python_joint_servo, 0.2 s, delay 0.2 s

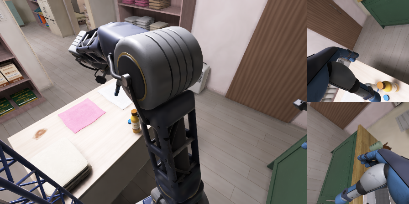R joints -25 6 7 107 -32 39 52, 633 80 1089, 0 0 -100, 100 0 0, 81, tips 13 -10 103, 18 89 104, 3 90 105, -11 90 102. L joints 94 12 -11 98 38 83 -114, 209 534 1096, 0 0 -100, -100 0 0, 81, tips 13 11 103, 20 -89 104, 5 -89 105, -9 -34 55. Torso joints 471. Camera 97 75 1467, 32 65 -69, 90 -44 0
right.servo_j([-0.442, 0.105, 0.123, 1.860, -0.551, 0.686, 0.904])
right.gripper.move(0.081)
right.move_thumb(0.013, -0.010, 0.103)
right.move_index(0.018, 0.089, 0.104)
right.move_middle(0.003, 0.090, 0.105)
right.move_ring(-0.011, 0.090, 0.102)
left.servo_j([1.646, 0.206, -0.187, 1.711, 0.663, 1.454, -1.990])
left.gripper.move(0.081)
left.move_thumb(0.013, 0.011, 0.103)
left.move_index(0.020, -0.089, 0.104)
left.move_middle(0.005, -0.089, 0.105)
left.move_ring(-0.009, -0.034, 0.055)
torso.move(0.471)

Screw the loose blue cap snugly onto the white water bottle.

right.servo_j([-0.438, 0.105, 0.128, 1.858, -0.552, 0.688, 0.905])
left.servo_j([1.649, 0.205, -0.183, 1.713, 0.662, 1.453, -1.990])
left.move_thumb(0.013, 0.010, 0.103)
torso.move(0.427)
